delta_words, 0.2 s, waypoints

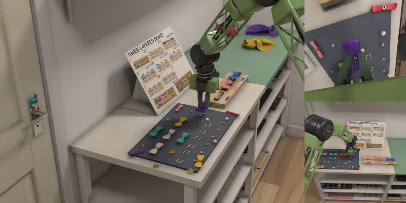R 185 852 1618, -1 100 0, 88 0 -47, 19. Base. Camera 910, -1 45 89, 100 3 0

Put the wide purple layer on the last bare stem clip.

R right 28 up 11 away 41 ccw 1 close 18 B500499500
